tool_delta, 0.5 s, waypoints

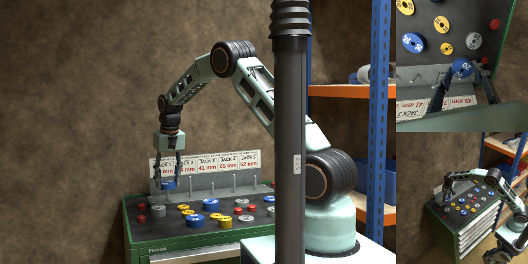R -118 340 1269, -9 98 17, -89 0 -45, 57. Base. Camera 440, 0 13 99, 100 3 0

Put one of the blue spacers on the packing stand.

R442478508500499505489 B500500500
